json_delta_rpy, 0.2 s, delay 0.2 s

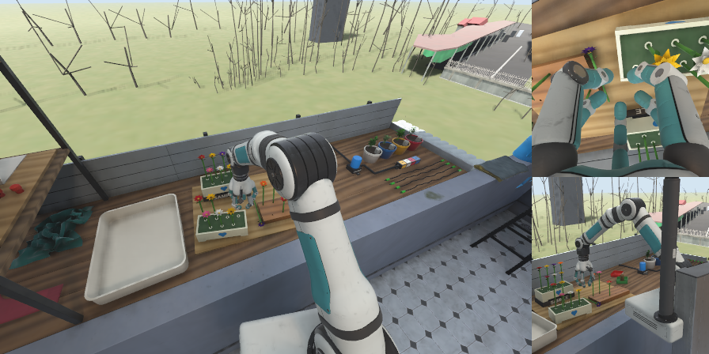R 623 172 187, 0 0 -100, 87 50 0, 39, tips 0 -28 147, 26 -9 147, 16 22 146, -16 22 146, -27 -8 146. Base. Camera 26 174 864, 73 -12 -67, -16 -99 0

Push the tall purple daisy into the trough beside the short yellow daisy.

{"arm": {"position": {"x": -7.7, "y": -20.8, "z": -31.1}, "rotation": {"roll": 0.0, "pitch": -0.4, "yaw": 3.6}}}
